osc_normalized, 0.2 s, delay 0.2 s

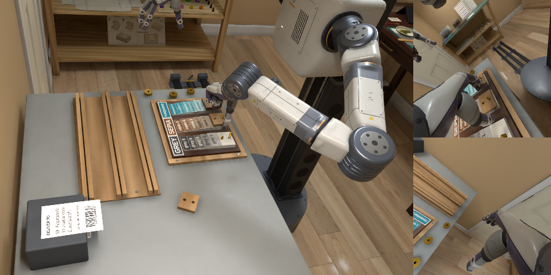R 520 -115 192, 0 0 -100, 100 0 0, 96, tips 15 -12 123, 21 106 124, 4 106 125, -13 107 122, -28 104 102. L 389 160 54, 0 -2 -100, 2 100 -2, 68, tips 15 -5 125, 24 -88 126, 7 -87 125, -10 -42 58, -22 -41 53. Camera 799 936 731, -33 -67 -67, -94 29 17

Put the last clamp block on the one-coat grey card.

[0.000, 0.000, 0.000, 0.000, 0.000, 0.000, -1.00, 0.000, 0.000, 0.000, 0.000, 0.000, 0.000, 0.000, 0.000, 0.000, 0.000, 0.000, 0.000, 0.000, 0.000, 0.000, 0.176, 0.290, 0.039, 0.017, -0.001, -0.127, -0.65, 0.000, 0.000, 0.000, 0.000, 0.000, 0.000, 0.000, 0.000, 0.000, 0.000, 0.004, 0.010, 0.001, 0.003, 0.010]
